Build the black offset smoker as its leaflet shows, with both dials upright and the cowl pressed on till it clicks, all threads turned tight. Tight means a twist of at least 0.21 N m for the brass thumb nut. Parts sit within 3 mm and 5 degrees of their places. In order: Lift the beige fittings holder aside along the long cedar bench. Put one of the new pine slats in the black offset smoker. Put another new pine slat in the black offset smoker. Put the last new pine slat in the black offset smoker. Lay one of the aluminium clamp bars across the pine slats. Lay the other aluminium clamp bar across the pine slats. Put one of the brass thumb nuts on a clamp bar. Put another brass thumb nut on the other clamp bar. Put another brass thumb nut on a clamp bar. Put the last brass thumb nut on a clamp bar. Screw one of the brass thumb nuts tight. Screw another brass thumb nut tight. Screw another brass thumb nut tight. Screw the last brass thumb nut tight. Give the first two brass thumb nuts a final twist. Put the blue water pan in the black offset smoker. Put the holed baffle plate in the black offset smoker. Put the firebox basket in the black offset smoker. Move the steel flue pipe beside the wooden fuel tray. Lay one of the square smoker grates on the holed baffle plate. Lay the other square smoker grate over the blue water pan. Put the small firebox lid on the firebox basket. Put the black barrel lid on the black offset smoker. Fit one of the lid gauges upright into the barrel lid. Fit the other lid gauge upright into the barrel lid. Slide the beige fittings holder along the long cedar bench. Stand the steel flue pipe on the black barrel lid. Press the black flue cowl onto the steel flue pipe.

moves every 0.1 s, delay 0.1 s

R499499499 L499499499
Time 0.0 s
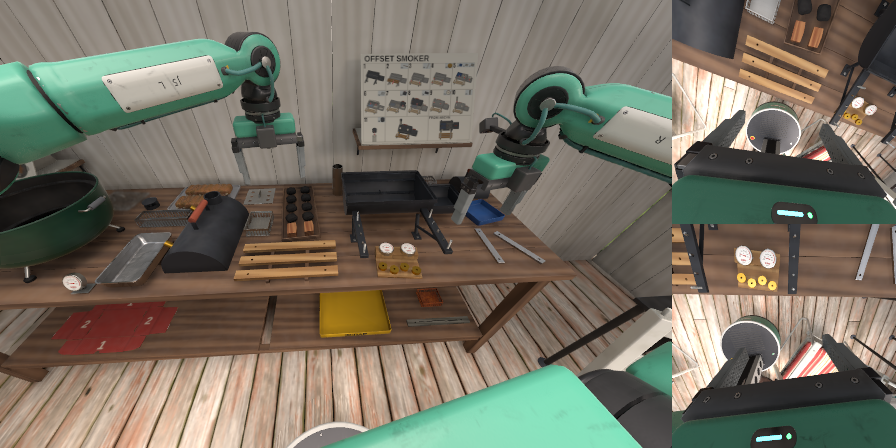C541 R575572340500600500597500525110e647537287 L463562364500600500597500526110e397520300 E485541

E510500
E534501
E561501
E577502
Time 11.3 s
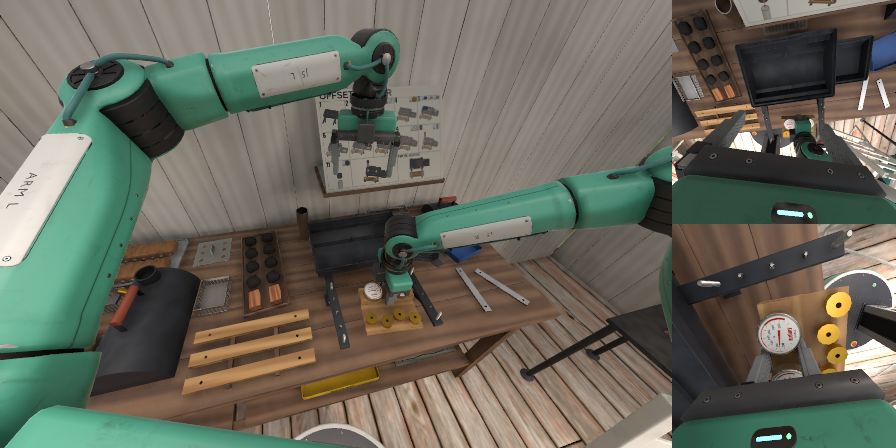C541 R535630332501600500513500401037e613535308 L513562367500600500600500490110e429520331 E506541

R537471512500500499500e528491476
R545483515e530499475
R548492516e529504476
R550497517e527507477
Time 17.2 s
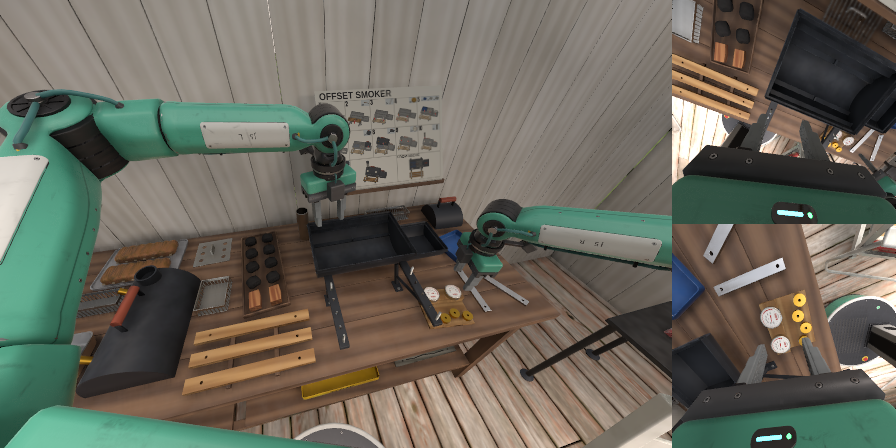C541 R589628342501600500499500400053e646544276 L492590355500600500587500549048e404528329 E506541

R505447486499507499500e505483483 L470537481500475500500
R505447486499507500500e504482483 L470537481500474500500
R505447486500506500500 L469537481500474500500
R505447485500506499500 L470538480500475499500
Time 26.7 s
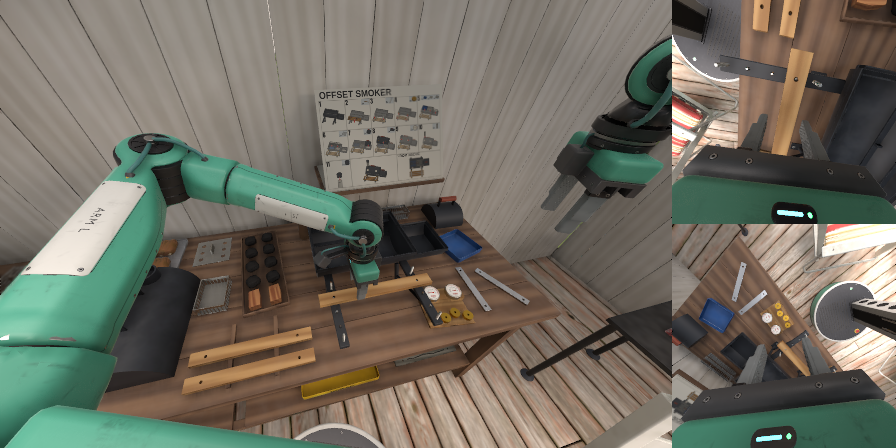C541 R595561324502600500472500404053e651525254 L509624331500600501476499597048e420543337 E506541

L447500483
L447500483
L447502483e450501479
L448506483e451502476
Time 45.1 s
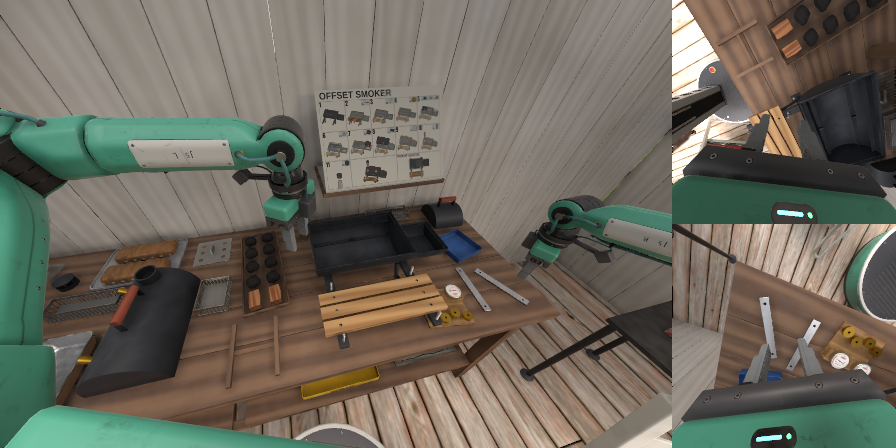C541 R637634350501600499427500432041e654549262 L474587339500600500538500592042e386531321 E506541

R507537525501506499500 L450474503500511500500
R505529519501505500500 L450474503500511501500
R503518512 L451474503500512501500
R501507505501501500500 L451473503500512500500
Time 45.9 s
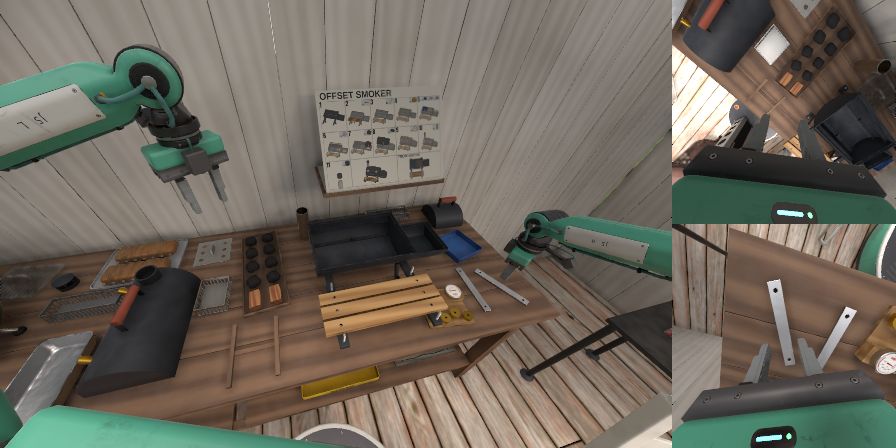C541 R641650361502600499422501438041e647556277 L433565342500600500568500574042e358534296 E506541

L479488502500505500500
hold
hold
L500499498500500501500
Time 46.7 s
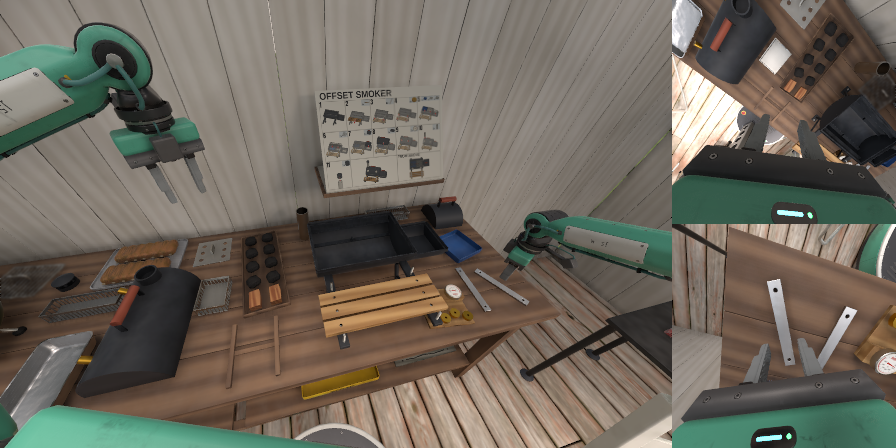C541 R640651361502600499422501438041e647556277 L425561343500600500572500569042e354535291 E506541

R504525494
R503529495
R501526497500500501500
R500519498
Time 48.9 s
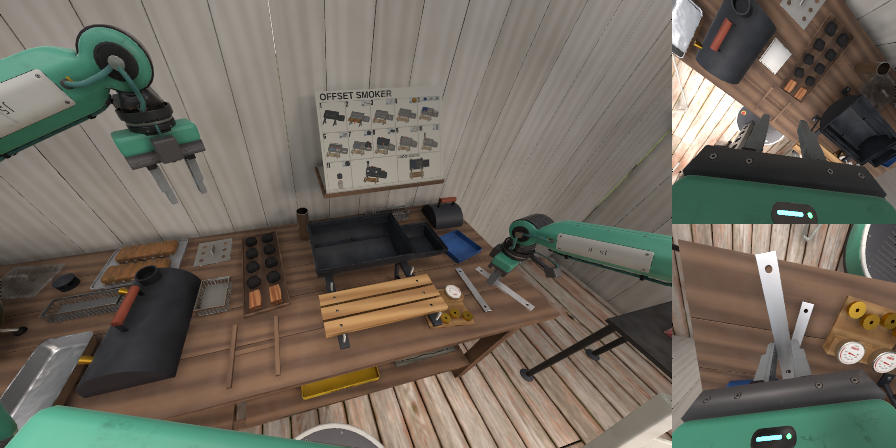C541 R622648353502600499415501447021e649554274 L425561343500600500572501569042e354535291 E506541

R453477485500507501500e496487505
R454477485500507501500
R455476485499507500500
R455477485499507500500
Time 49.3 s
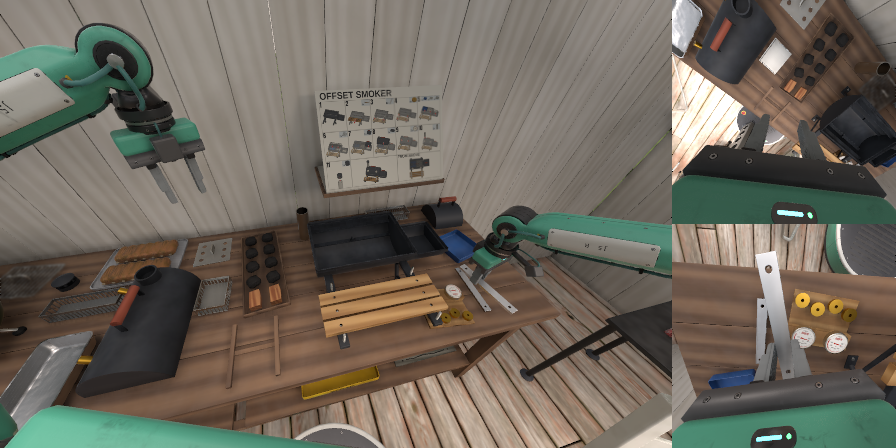C541 R603638347501600499410501456021e648548275 L425561343500600500572501569042e354535291 E506541

R454477485500507501500
R454477485500507501500e489486514
R455477484499507500500
R455477485499507500500
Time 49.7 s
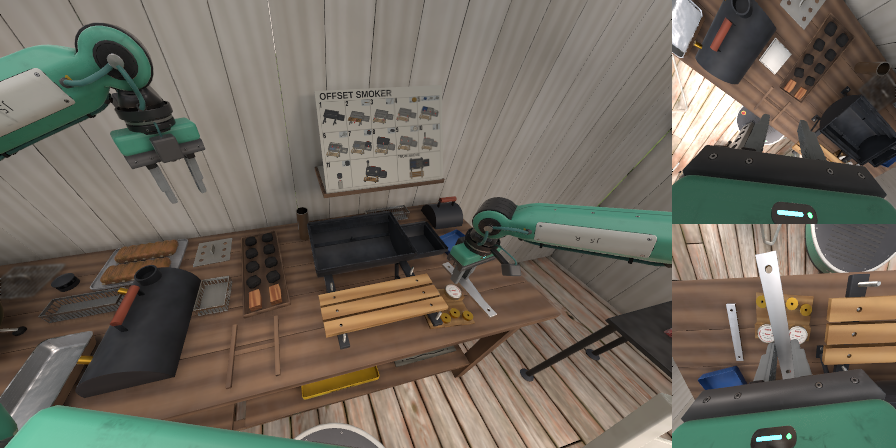C541 R583628341501600499406501466021e645543279 L425561343500600500572501569042e354535291 E506541

R456477485500506500500
R459478486500506500500
R466483488499505501500e484488516
R475487491499504501500
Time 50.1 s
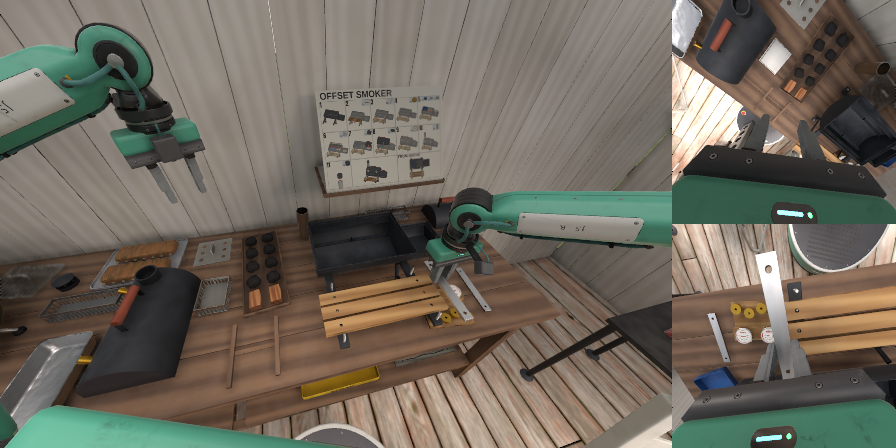C541 R565619335501600499403501475021e639537286 L425561343500600500572501569042e355535291 E506541

R487493495
hold
R501499499
R501499499
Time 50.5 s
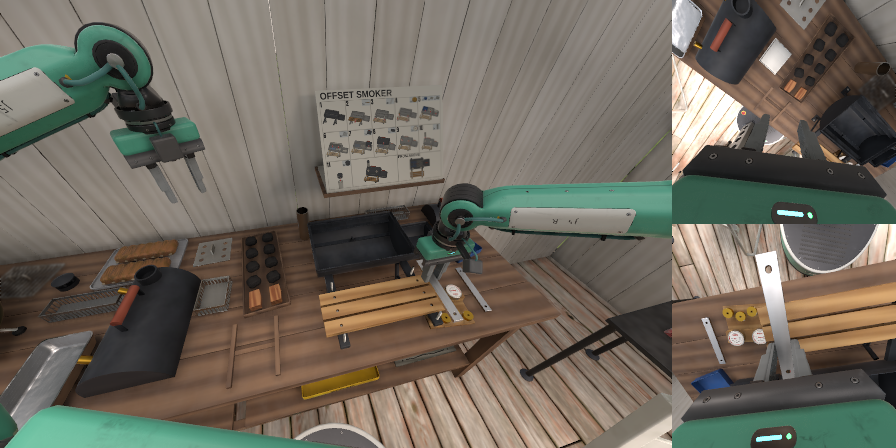C541 R560617334501600498402500478021e635535289 L425561343500600500572500569042e355535291 E506541

hold
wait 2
R501500499
hold
hold
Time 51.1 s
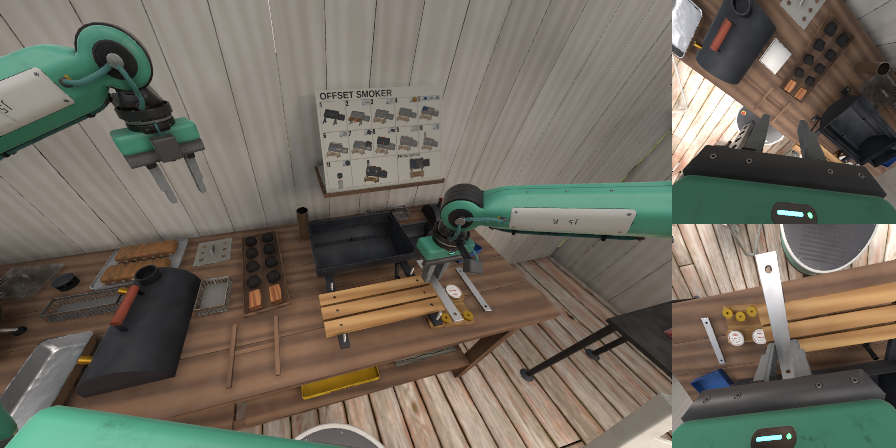C541 R560617334501600498403500478021e635535289 L425561343500600500572500569042e355535291 E506541

R501499499
hold
R499499503
R497499510
R496499515
R496499515501500499500
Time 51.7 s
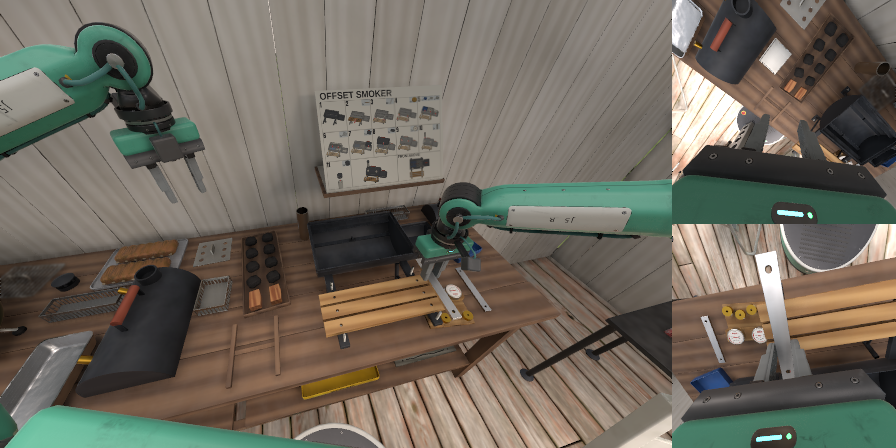C541 R559617336501600498402500478021e634535291 L425561343500600500572500569042e355535291 E506541

R497499511
hold
hold
hold
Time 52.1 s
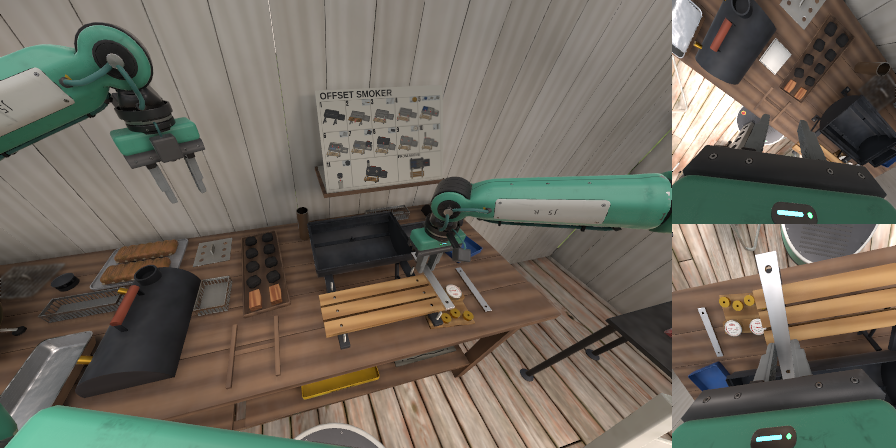C541 R558617341502600499403501478021e632535293 L425561343500600500572500569042e355535291 E506541

hold
R500510499500499501500
R500521499
R501522499
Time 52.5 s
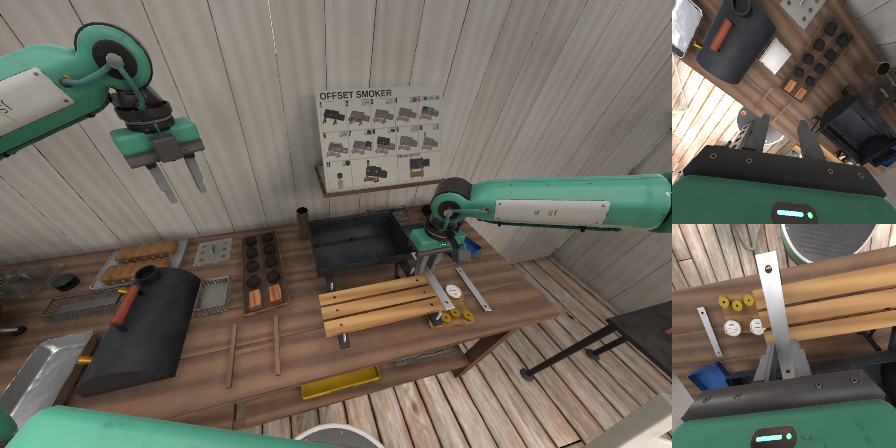C541 R558618341501600499403501477021e632536294 L425561343500600500572500569042e355535291 E506541

R501516499e495506506
R500511499500500500500
R500508499
hold
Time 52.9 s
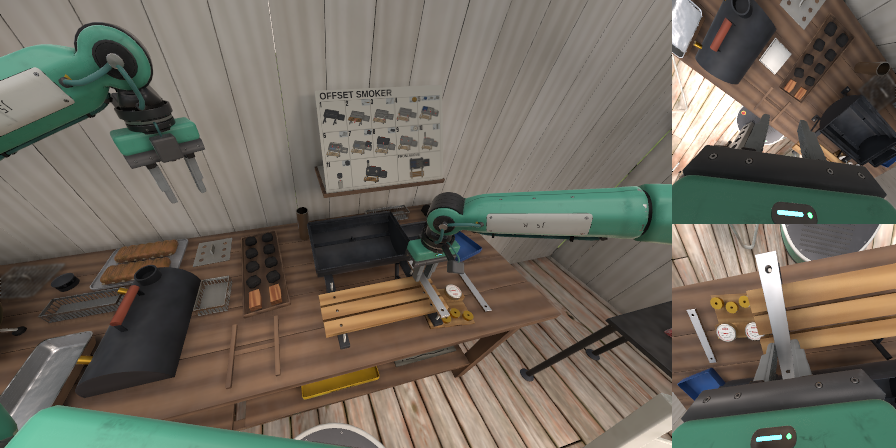C541 R558626341501600498403501477021e631539295 L425561343500600500572501569042e355535291 E506541

R501501499
hold
hold
R500503499
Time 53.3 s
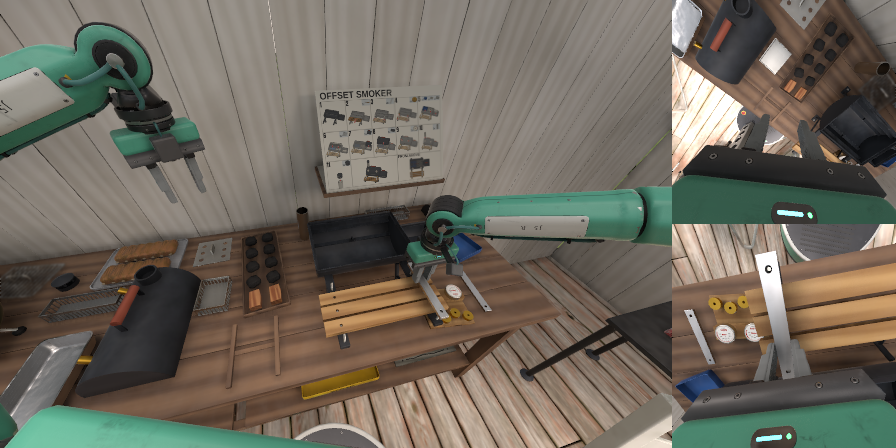C541 R558628341501600498403500477021e631540296 L425561343500600500572500569042e355535291 E506541

R500506499
R501508498
R501507498
R501504498
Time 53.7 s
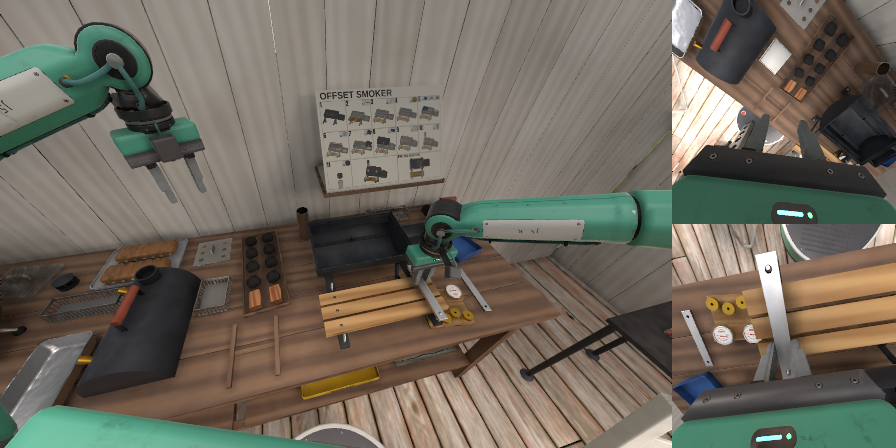C541 R558631341501600498403501477021e631541296 L425561343500600500572500569042e355535291 E506541

R500501499
R500499499
hold
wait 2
R501499499500500500513
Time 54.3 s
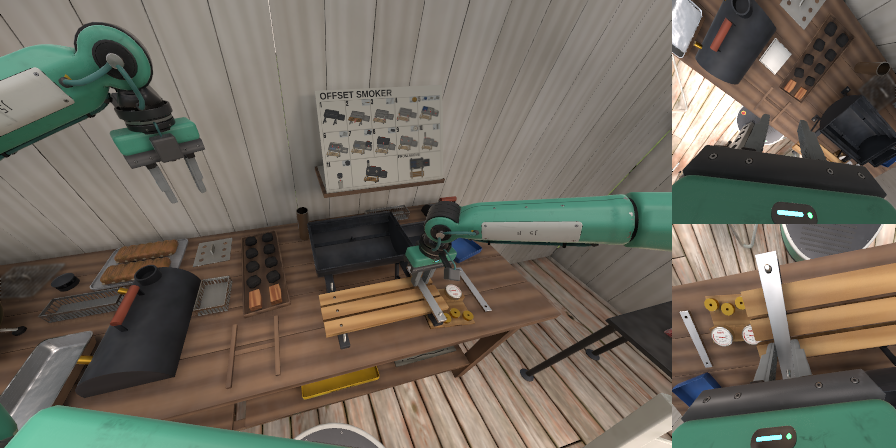C541 R558631341501600498403501477021e631542296 L425561343500600500572500569042e355535291 E506541

hold
hold
hold
R503494500
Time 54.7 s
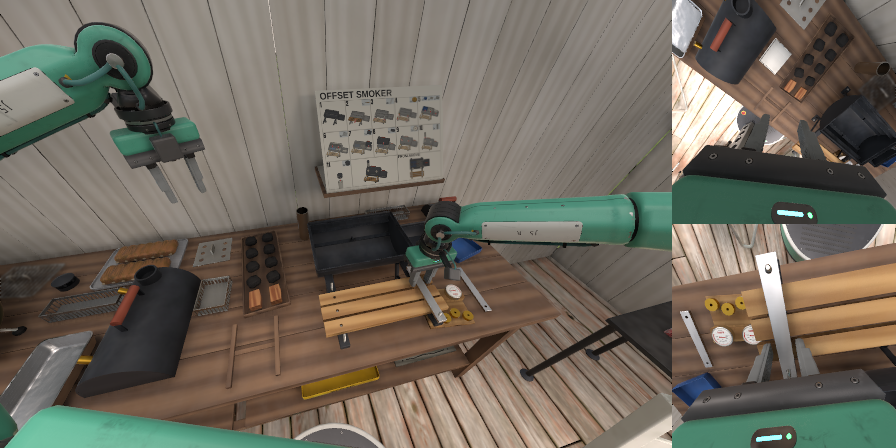C541 R558631341501600498403501477034e631542296 L425561343500600500572500569042e355535291 E506541

R509485502
R522486505500501500500
R537499509
R548511512500502500506e517506482
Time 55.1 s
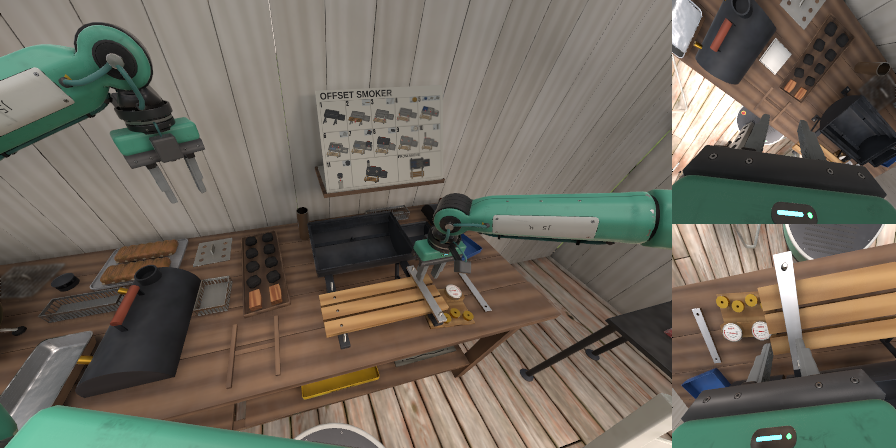C541 R565627343501600498403500478034e634540293 L425561343500600500572500569042e355535291 E506541

R551516513e516509483
R549517512501502499500e515512484
R549518512501502499500e513513486
R549518512501502500500e510510488
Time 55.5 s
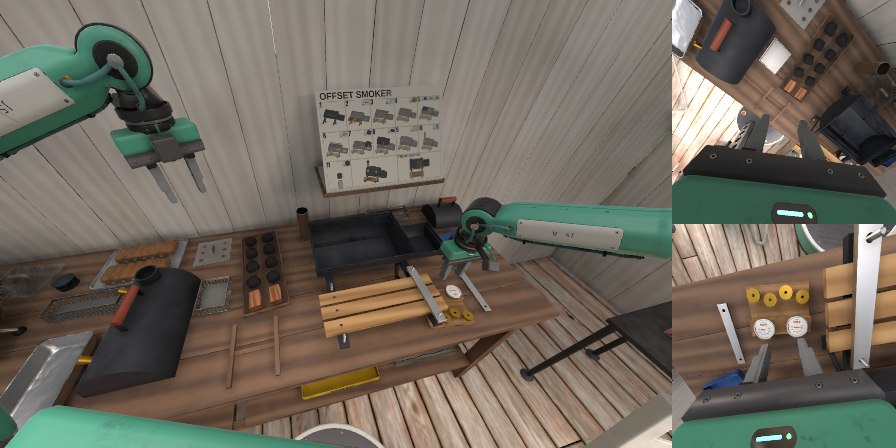C541 R586635348501600498402501480040e641544285 L425561343500600500572500569042e354535291 E506541

R549518512501502500500e509511489
R547518512e507513492
R546519512501501499500e504513496
R539520510501502499500e501511500
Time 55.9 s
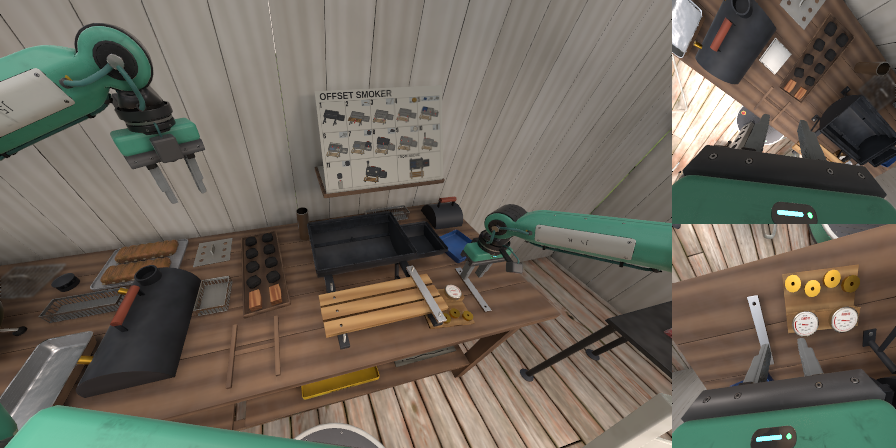C541 R607643354501600499402500482040e645549280 L425561343500600500572500569042e354535291 E506541

R527519507
R515513503
R506505501
hold
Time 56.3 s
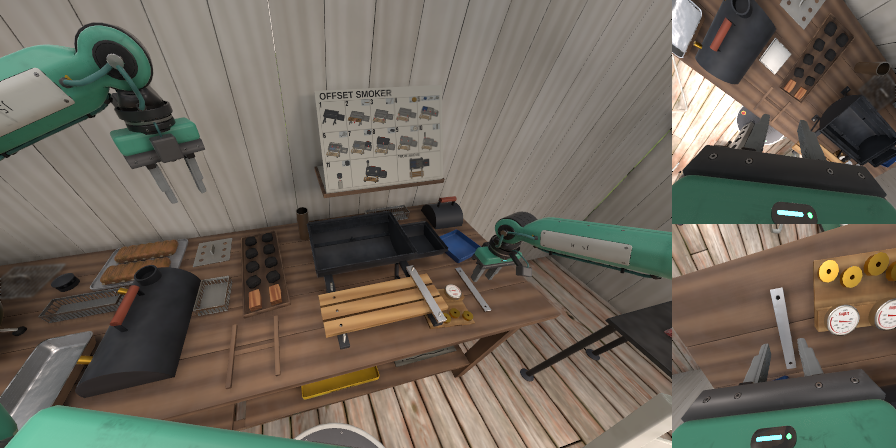C541 R617650356501600499401501484040e646553279 L425561343500600500572501569042e354535291 E506541

R499499499
hold
hold
R499511500
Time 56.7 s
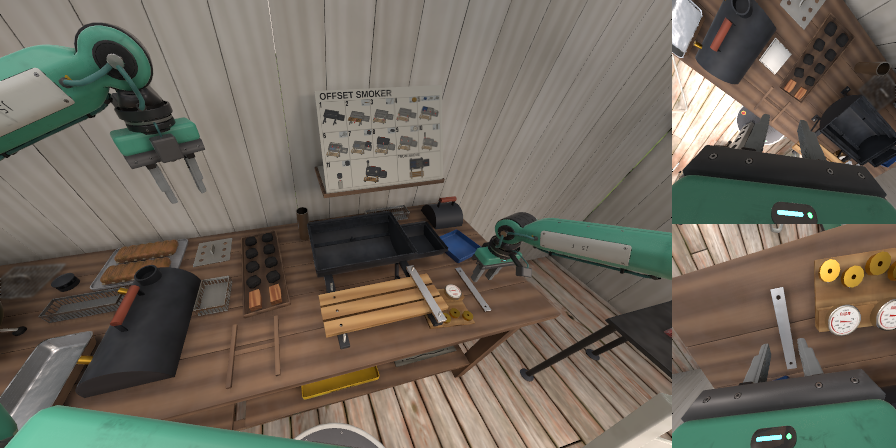C541 R617650356501600499401501484040e646553279 L425561343500600500572500569042e354535291 E506541

R498524501
R499530501500500501500
R499529500
R500523499500500500500
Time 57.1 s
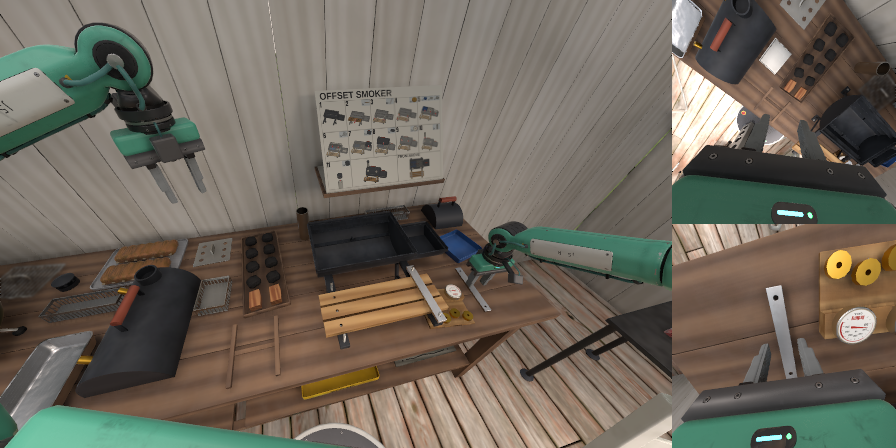C541 R617660357501600499401500484040e644558282 L425561343500600500572501569042e354535291 E506541

R500515499
R500507499
hold
hold
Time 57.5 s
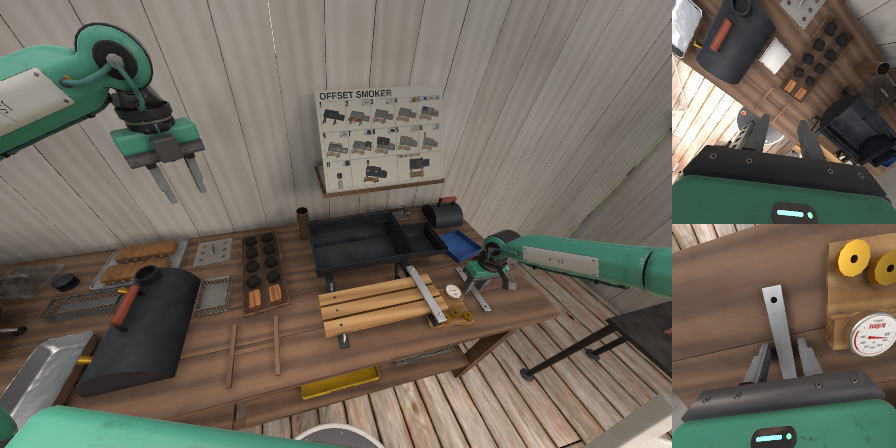C541 R617666357501600499401501484040e643561284 L425561343500600500572500569042e354535291 E506541

R500499499500500500460
hold
hold
hold
hold
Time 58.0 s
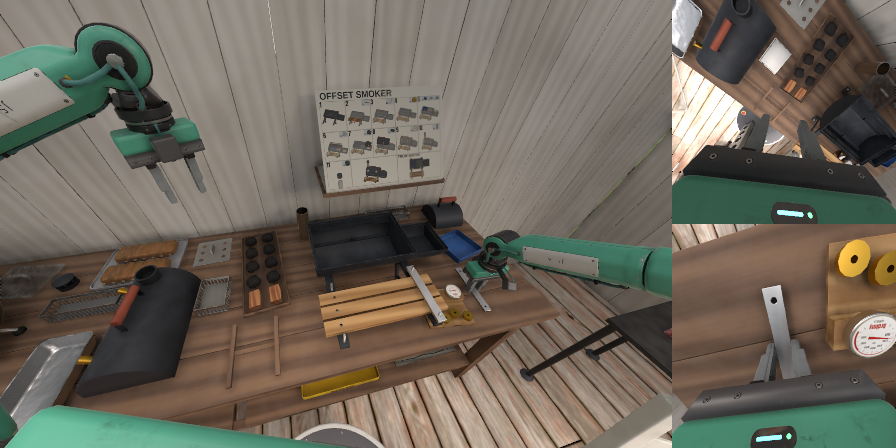C541 R617666357501600499401501484021e643562284 L425561343500600500572500569042e354535291 E506541

hold
R498483499
R495467498e504484496
R486456495e504478494 Le501499501
R478452491500499500500e503476494
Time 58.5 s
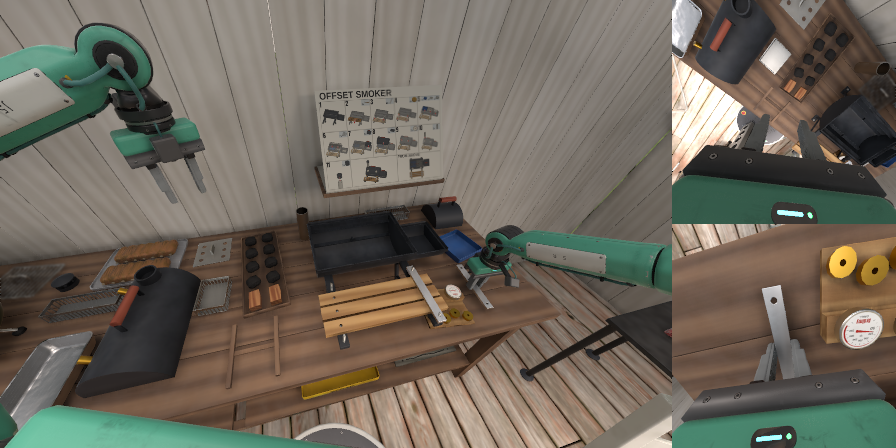C541 R616660357501600499401501484021e644558282 L425561343500600500572501569042e354535291 E506541

R473451490
R470451490
R468453489499499500500
R466455488
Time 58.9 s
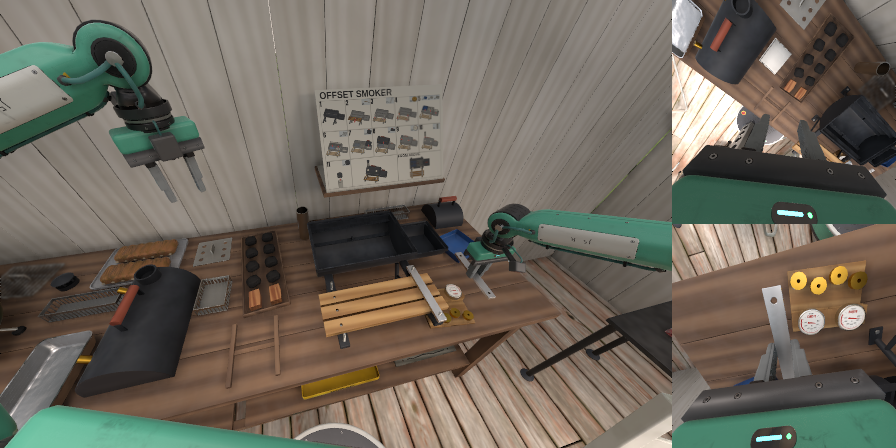C541 R605639353501600500401501483021e646548279 L425560343500600500572500569042e355534291 E506541

R461461486
R457468484500499501500e491483509
R453477483
R449484483500499500500
